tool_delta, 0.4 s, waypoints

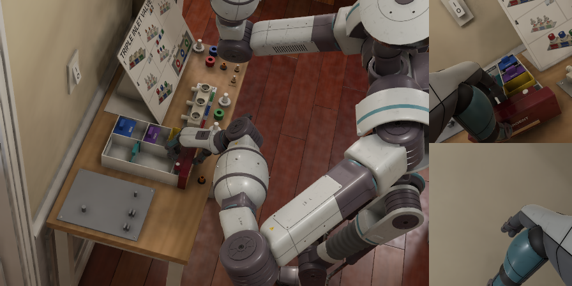R -29 1118 1465, -75 9 -66, -67 -7 74, 119, tips 21 -14 152, 30 130 154, 6 130 155. L 124 1708 1312, -18 98 8, 96 20 -22, 42, tips 21 -24 153, 34 -87 155, 9 -87 154. Camera 1775, 10 78 62, 99 -12 0

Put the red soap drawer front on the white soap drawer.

R500500500t500500500 L500500498500500500501t500501500i500499500m500499500
